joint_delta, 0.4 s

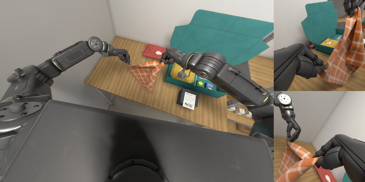R joints 46 54 -54 134 45 -47 41, 453 -57 1127, 20 41 -89, 73 55 41, 0, tips 10 38 104, 19 41 105, 5 42 106, -10 38 102, -23 40 92. L joints 45 55 -55 101 103 -47 -10, 489 136 1038, -23 -47 -85, -74 65 -16, 0, tips 10 -41 103, 19 -41 105, 1 -44 108, -11 -38 102, -23 -40 92. Torso joints 844. Base. Camera 112 11 1490, 40 7 -91, 18 -98 0

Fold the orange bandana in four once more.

R439486518535373455595500t505522489i496486493m499491495r500500500l500500500 L485591486655229629766500t505481490i497513494m503511494r500500500l500500500 B500500500
